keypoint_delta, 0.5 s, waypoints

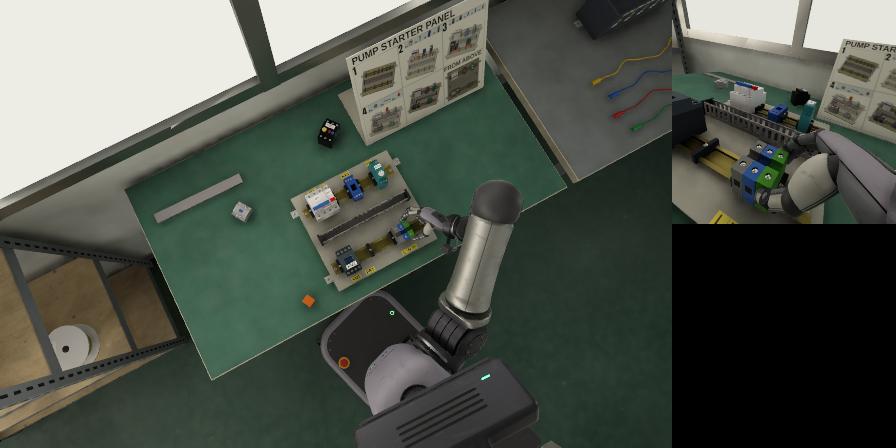R 212 1149 179, -55 78 -29, -48 -2 88, 45, tips 15 11 104, 20 69 105, 5 68 105, -9 36 47. Base. Camera 1204, 0 99 16, 100 0 0

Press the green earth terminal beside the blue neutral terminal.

R498512498494500513508501487t501539487i498478496m499480494r500500500 B500500500
